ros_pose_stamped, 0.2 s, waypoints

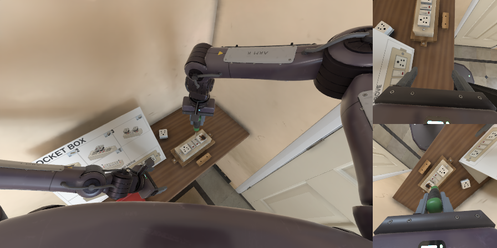R 495 -11 233, 0 0 -100, 4 100 0, 29. L 293 138 92, 32 -37 -87, -75 -66 0, 88. Base. Head 4 57. Camera 126 7 775, 55 4 -84, 7 -100 0
right_pose: {position: {x: 0.4950, y: -0.0109, z: 0.2330}, orientation: {x: -0.019, y: -1.000, z: 0.002, w: 0.002}}
right_gripper: {position: 0.0288}
left_pose: {position: {x: 0.2931, y: 0.1384, z: 0.0920}, orientation: {x: 0.882, y: -0.398, z: 0.230, w: 0.104}}
left_gripper: {position: 0.0883}
base: {forward: 0.0000, left: 0.0000, turn_left: 0.000}
head: {pan: 0.070, tilt: 0.988}

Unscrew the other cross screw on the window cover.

right_pose: {position: {x: 0.4857, y: -0.0004, z: 0.2323}, orientation: {x: -0.214, y: -0.977, z: 0.002, w: 0.002}}
right_gripper: {position: 0.0000}
left_pose: {position: {x: 0.2932, y: 0.1381, z: 0.0917}, orientation: {x: 0.882, y: -0.398, z: 0.230, w: 0.104}}
